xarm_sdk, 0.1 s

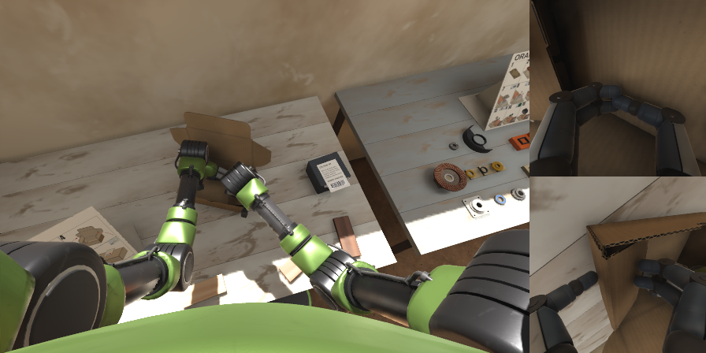R 437 87 51, 25 34 -91, 11 92 37, 46, tips 0 -33 130, 12 32 130, -12 27 131. L 514 161 4, -1 -53 -85, 22 82 -52, 0, tips 0 2 127, 12 -5 130, -12 -4 130. Base. Camera 91 1 902, 44 1 -90, 2 -100 0
right.set_servo_cartesian([436.9, 86.9, 51.2, 157.6, 11.2, 168.4])
right.set_gripper_position(310)
right.move_thumb(0.0, -33.4, 129.5)
right.move_index(11.5, 32.2, 130.4)
right.move_middle(-11.5, 27.3, 130.6)
left.set_servo_cartesian([513.6, 161.2, 3.7, -148.3, 6.3, 168.6])
left.set_gripper_position(0)
left.move_thumb(0.0, 2.0, 126.9)
left.move_index(11.5, -4.6, 129.9)
left.move_middle(-11.5, -3.9, 130.4)
base.move(0.0, 0.0, 0.0)

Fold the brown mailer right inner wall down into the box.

right.set_servo_cartesian([434.8, 83.5, 39.6, 164.7, 14.3, 168.5])
right.set_gripper_position(269)
right.move_thumb(0.0, -29.4, 128.5)
right.move_index(11.5, 29.4, 130.3)
right.move_middle(-11.5, 25.3, 129.6)
left.set_servo_cartesian([511.6, 160.3, -5.0, -146.3, 6.0, 168.4])
left.set_gripper_position(64)
left.move_thumb(0.0, 15.0, 128.9)
left.move_index(11.5, -14.6, 129.9)
left.move_middle(-11.5, -14.9, 130.4)
base.move(0.1, 0.0, 0.0)
